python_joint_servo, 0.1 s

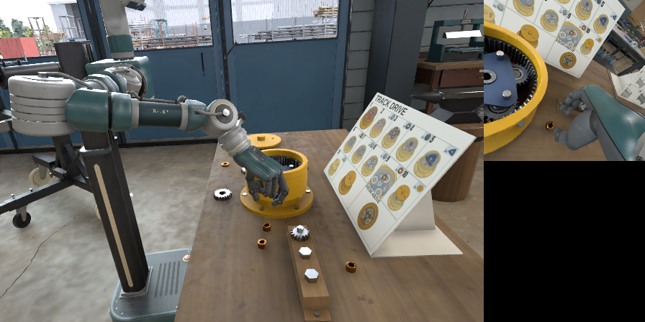R joints 58 102 -71 118 61 -54 56, 420 -460 88, -3 3 -100, 89 -44 -4, 31, tips 16 25 124, 23 71 125, 6 71 125, -10 40 66, -21 39 59. Torso joints 630. Base. Camera 305 -1056 453, 10 91 -40, 99 -13 -6
arm.servo_j([1.019, 1.772, -1.231, 2.053, 1.068, -0.935, 0.984])
arm.gripper.move(0.031)
arm.move_thumb(0.016, 0.025, 0.124)
arm.move_index(0.023, 0.071, 0.125)
arm.move_middle(0.006, 0.071, 0.125)
arm.move_ring(-0.010, 0.040, 0.066)
arm.move_little(-0.021, 0.039, 0.059)
torso.move(0.630)
base.move(0.000, 0.000, 0.000)

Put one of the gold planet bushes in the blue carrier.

arm.servo_j([0.981, 1.810, -1.288, 2.014, 1.134, -0.730, 0.785])
arm.gripper.move(0.038)
arm.move_thumb(0.015, 0.020, 0.125)
arm.move_index(0.024, 0.073, 0.126)
arm.move_middle(0.006, 0.074, 0.125)
